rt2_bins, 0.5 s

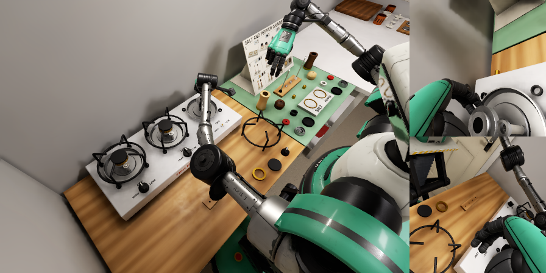R 422 -306 313, 0 0 -100, -26 97 0, 41, tips 15 19 125, 24 75 126, 7 75 126, -10 41 66, -21 39 59. L 631 -102 140, 20 15 -97, -57 82 1, 51, tips 15 -13 124, 24 -79 125, 6 -78 125, -10 -43 56, -22 -42 51. Base. Camera 152 379 790, 40 -43 -81, -71 -71 2

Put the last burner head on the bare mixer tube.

0 128 128 128 128 128 128 145 128 128 128 128 128 128 128 128 128 128 128 128 128 128 128 129 129 116 128 128 128 160 128 128 128 128 128 128 128 128 128 128 128 128 128 128 128 128 128 128
